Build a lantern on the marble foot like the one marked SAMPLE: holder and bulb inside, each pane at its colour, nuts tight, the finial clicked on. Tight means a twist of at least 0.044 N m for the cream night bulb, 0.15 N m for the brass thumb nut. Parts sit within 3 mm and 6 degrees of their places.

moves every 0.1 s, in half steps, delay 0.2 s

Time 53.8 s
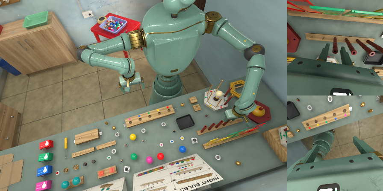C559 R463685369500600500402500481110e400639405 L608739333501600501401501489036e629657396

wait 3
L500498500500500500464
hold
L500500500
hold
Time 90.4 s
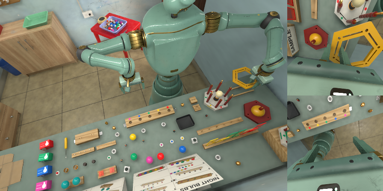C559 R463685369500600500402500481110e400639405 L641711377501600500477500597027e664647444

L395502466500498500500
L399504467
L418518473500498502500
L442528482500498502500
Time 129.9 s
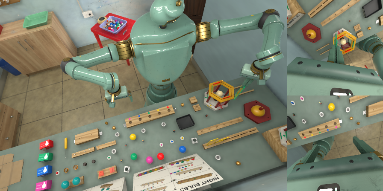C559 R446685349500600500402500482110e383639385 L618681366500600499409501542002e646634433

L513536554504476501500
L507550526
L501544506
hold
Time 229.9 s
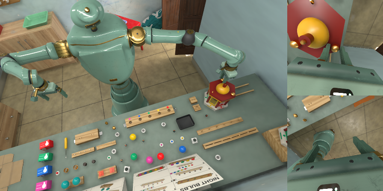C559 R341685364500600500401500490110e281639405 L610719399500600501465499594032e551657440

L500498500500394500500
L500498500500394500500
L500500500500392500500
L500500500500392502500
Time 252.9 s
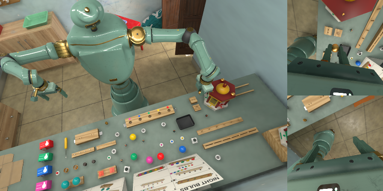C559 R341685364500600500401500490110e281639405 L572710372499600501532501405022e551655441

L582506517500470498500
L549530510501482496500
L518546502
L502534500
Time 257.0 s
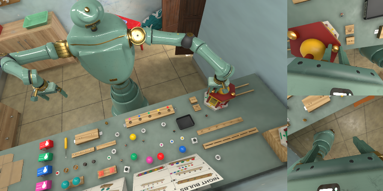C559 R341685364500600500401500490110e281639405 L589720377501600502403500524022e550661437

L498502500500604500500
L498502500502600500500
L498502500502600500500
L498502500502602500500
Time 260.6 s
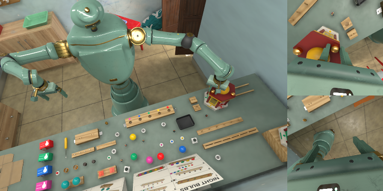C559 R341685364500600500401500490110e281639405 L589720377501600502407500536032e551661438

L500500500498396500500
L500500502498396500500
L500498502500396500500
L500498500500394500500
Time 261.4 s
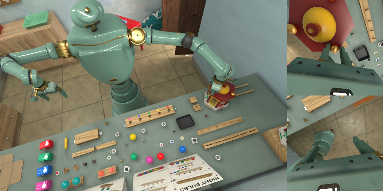C559 R341685364500600500401500490110e281639405 L589720377501600501460502409032e551660437

L500500500498396500500
L500498500498394500500
L500498502500402500500
L500500500500440500500
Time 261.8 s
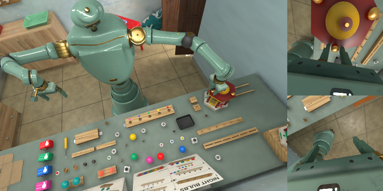C559 R341685364500600500401500490110e281639405 L589719377501600502547501412032e551659437

L500500500500480500500
hold
hold
hold
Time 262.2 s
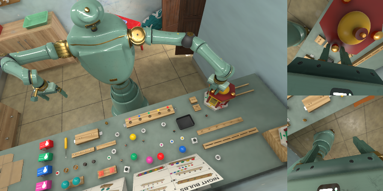C559 R341685364500600500401500490110e281639405 L589720377500600502569501428032e551659437

hold
L500500500500500500468
hold
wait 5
L500498500
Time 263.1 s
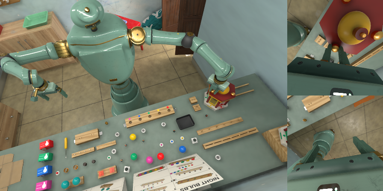C559 R341685364500600500401500490110e281639405 L589720377500600502569501428023e551659437

L500498500500524500500
L500498500500568500500
L500498500500596500500
L500498500500604500500
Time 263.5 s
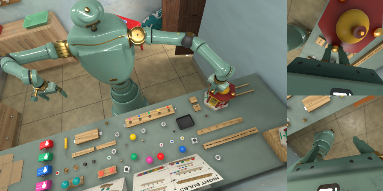C559 R341685364500600500401500490110e281639405 L589720377501600502558501418023e551659437

L500498500500606500500
L500498500500608500500
L500498500500606500500e502496498
L500498500502606500500
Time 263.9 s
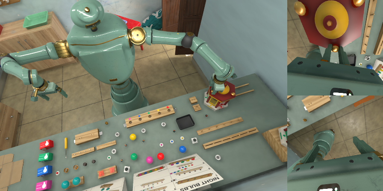C559 R341685364500600500401500490110e281639405 L589720377501600501472502404023e551660438

L500498500502606500500
L500498500502606500500
L500498500500606500500
L500498500500606500500
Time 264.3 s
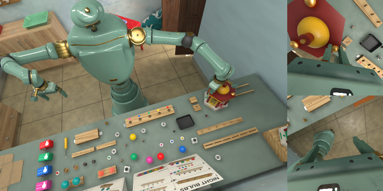C559 R341685364500600500401500490110e281639405 L589720377501600502411501455023e551660438

L498498500500608500500
L498498500502606500500
L498498500502606500500
L498498500500606500500
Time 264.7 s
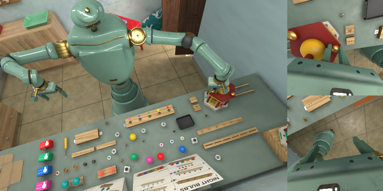C559 R341685364500600500401500490110e281639405 L589720377501600502406500534023e551660438

L498498500500606500500
L498498500502606500500
L498498500502606500500
L498498500502604500500
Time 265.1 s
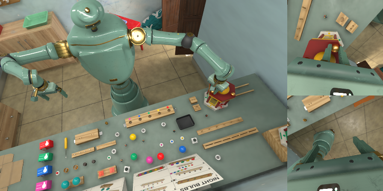C559 R341685364500600500401500490110e281639405 L589720377501600501460499592023e551661438

L498498500502604500500
L498498500502606500500e500496498
L498498500502606500500
L498498502502604500500
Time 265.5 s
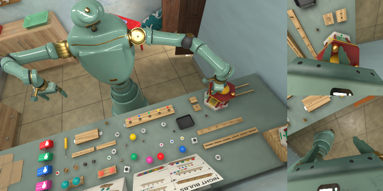C559 R341685364500600500401500490110e281639405 L589720377501600501539498592022e551661438

L498498502502606500500
L498498502502606500500
L498498502502582500500
L498498502500540500500
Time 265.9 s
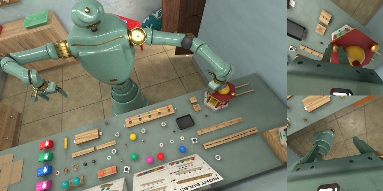C559 R341685364500600500401500490110e281639405 L589720376501600501593499535022e550662437

hold
hold
L498498502500498500510
hold
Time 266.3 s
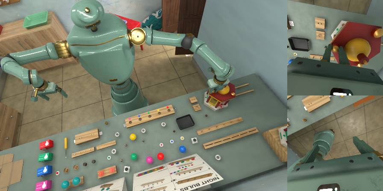C559 R341685364500600500401500490110e281639405 L589720376501600501598499518022e550662438

L500498502500492500500
L502500500500456500500
L500500500500414500500
L500500500500398500500
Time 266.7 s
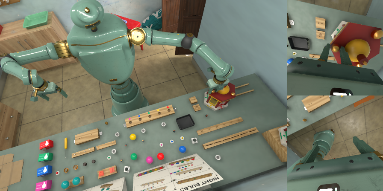C559 R341685364500600500401500490110e281639405 L589720377501600501594499533032e550662437

L500498500500394500500
L500498502498394500500
L500500502498394500500
L500500502500394500500
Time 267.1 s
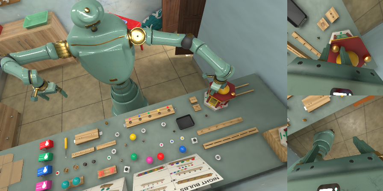C559 R341685364500600500401500490110e281639405 L589720377501600501542499591032e550661438

L500498500500392500500
L500498500500394500500
L500498500500396500500
L500500502500394500500
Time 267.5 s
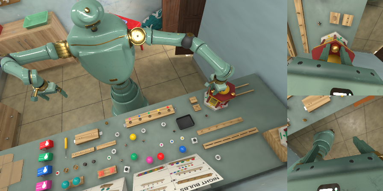C559 R341685364500600500401500490110e281639405 L589720376501600501463499593032e551661437

L500500502500394500500
L500498500500394500500
L500498500500394500500
L500500500500396500500
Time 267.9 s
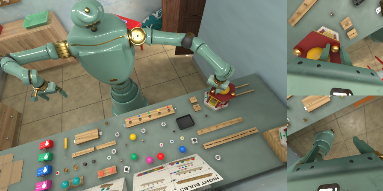C559 R341685364500600500401500490110e281639405 L589720377500600501407500537032e551661437

L500500502500394498500
L500500502500394498500
L500498500498394500500
L500498500498394500500
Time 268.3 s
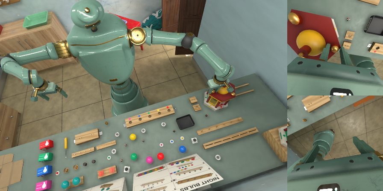C559 R341685364500600500401500490110e281639405 L589720377501600502409502458032e551660437

L500498500498394500500
L500500500498394500500
L498500502500394500500
L498498502500394500500
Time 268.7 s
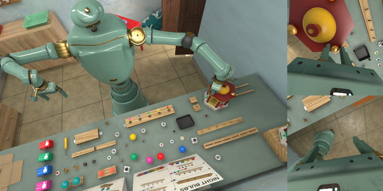C559 R341685364500600500401500490110e281639405 L589720376501600501468502405032e551660437

L500498500498394500500
L500500500498394500500
L500500500500400500500
L500498500500438500500
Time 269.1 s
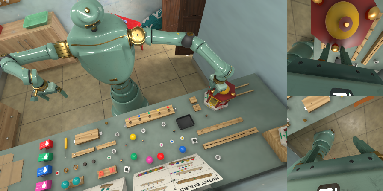C559 R341685364500600500401500490110e281639405 L589720377501600502547501412032e551659438

hold
hold
L500500502500500500500
hold
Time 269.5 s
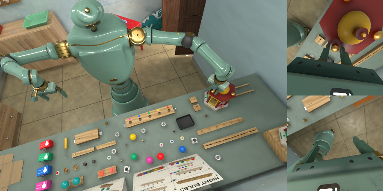C559 R341685364500600500401500490110e281639405 L589720377501600502569501428032e551659437

L500500500500500500467
hold
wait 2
L500498500500508500500
L500498500500546500500
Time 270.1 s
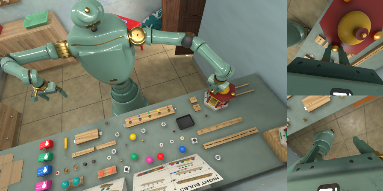C559 R341685364500600500401500490110e281639405 L589720377501600502569501428023e551660437

L500498500500586500500
L500498500500602500500
L500498500500604500500e500496502
L500498500502606500500
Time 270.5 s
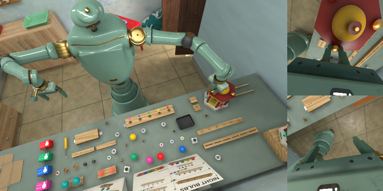C559 R341685364500600500401500490110e281639405 L589720377501600502531501405023e551660438

L500498500502606500500
L500498500502606500500
L500498500502606500500
L500498500502606500500
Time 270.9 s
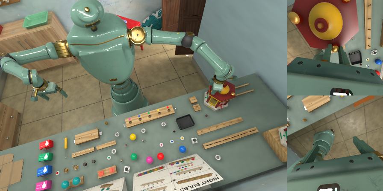C559 R341685364500600500401500490110e281639405 L589720377501600501453501412023e551660438

L500498500500606500500
L500498500500606500500
L500498500500606500500
L500498500500606500500
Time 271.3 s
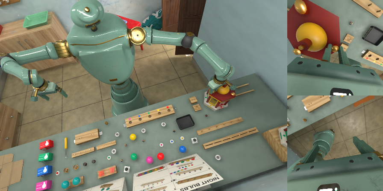C559 R341685364500600500401500490110e281639405 L589720377501600501407501464023e551660438

L498498500502606500500
L498498500502606500500e500498498
L498498500500606500500
L498498500500606500500
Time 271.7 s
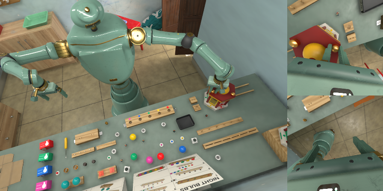C559 R341685364500600500401500490110e281639405 L589720377501600502415500552023e551661438

L498498500502606500500
L498498500502606500500
L498498500502606500500
L498498500502606500500
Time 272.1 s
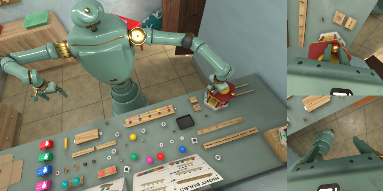C559 R341685364500600500401500490110e281639405 L589720377501600501479499598023e551661438

L498498502502608500500
L498498502502606500500
L498498502502606500500
L498498502502606500500
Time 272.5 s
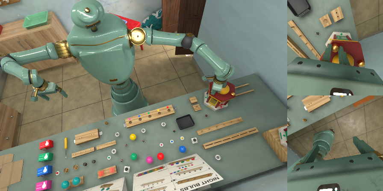C559 R341685364500600500401500490110e281639405 L589720376501600501557499582023e550662438

L498498502502598500500
L498498502502562500500
hold
hold
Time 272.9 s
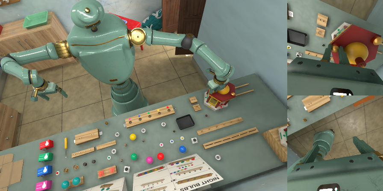C559 R341685364500600500401500490110e281639405 L589720376501600501596499528023e550663438

L500498502500500500500
hold
hold
L500498502500498500510
L500498502500498500509
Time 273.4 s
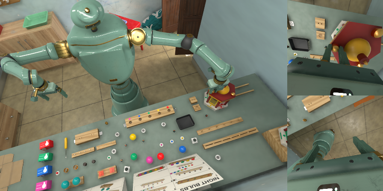C559 R341685364500600500401500490110e281639405 L589720376501600501598499518023e550663437

L500500502500492500500
L500500500500456500500
L500498500500416500500
L500498500500398500500
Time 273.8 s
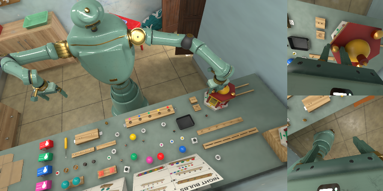C559 R341685364500600500401500490110e281639405 L589720377501600501594499533032e550663437

L500500502500392500500
L498500500498392500500
L500498500500394498500
L500498502500396500500
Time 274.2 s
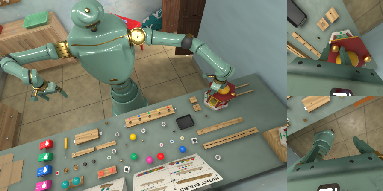C559 R341685364500600500401500490110e281639405 L589720377500600501551499586032e550662437

L498500502500394500500
L500500500500394500500
L500500500498392500500
L500500500500392500500
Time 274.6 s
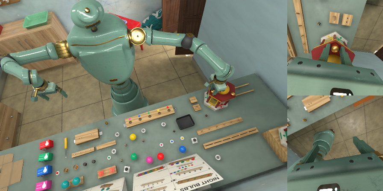C559 R341685364500600500401500490110e281639405 L589720377501600502473498596032e550662437

L500498502500396500500
L500498500500396500500
L500498502500394500500
L500500502500392500500
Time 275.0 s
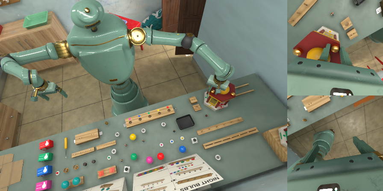C559 R341685364500600500401500490110e281639405 L589720376501600501407500538032e551661437

L500500500500394500500
L500498500500394500500
L500498500498394498500e502488502
L500498502498396498500
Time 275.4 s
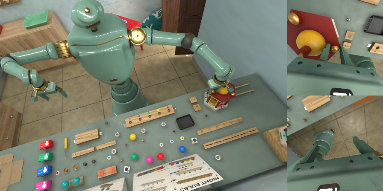C559 R341685364500600500401500490110e281639405 L589720376500600502406501467032e551661437

L500498502498394500500
L498500500500394502500
L500500500500396500500
L500500500500394500500
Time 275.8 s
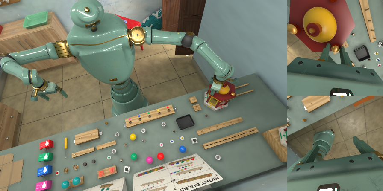C559 R341685364500600500401500490110e281639405 L589720377501600502459502409032e551659438

L500498502498394500500
L500498502498394500500
L500498500500400500500
L500500500500440500500
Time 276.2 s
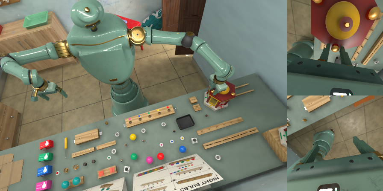C559 R341685364500600500401500490110e281639405 L589720377501600502547501412032e551659438

L500500500500480498500
hold
hold
L500500500500500500468
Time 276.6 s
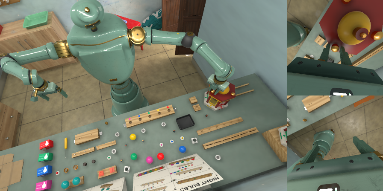C559 R341685364500600500401500490110e281639405 L589720377501600502569501428032e551659437

hold
hold
hold
L500500500500508500500
L500500500500546502500
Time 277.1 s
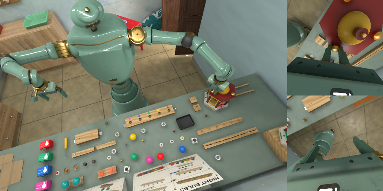C559 R341685364500600500401500490110e281639405 L589720377501600502569501428022e551659437

L500500500500586502500
L500500500500602500500
L500500500500606500500
L500500500502606500500
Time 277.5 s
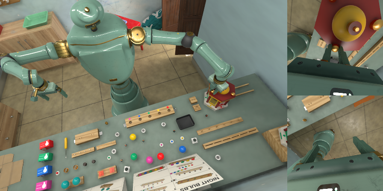C559 R341685364500600500401500490110e281639405 L589720377501600501541501409022e551659437

L500500500502604500500
L500500500502604500500
L500500500502608500500
L500500500502608500500
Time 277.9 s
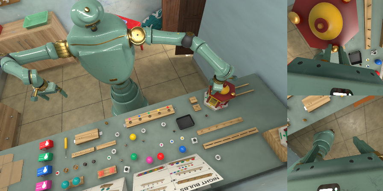C559 R341685364500600500401500490110e281639405 L589720377501600501463501407022e551660438

L500500500502606500500
L500500500500606500500
L500500500500606500500
L500500500500606500500e502496498
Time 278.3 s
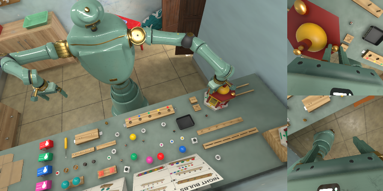C559 R341685364500600500401500490110e281639405 L589720377500600502404501474022e551661437

L500500500500604500500
L500500500502606500500
L498500500502606500500
L498500500500606500500
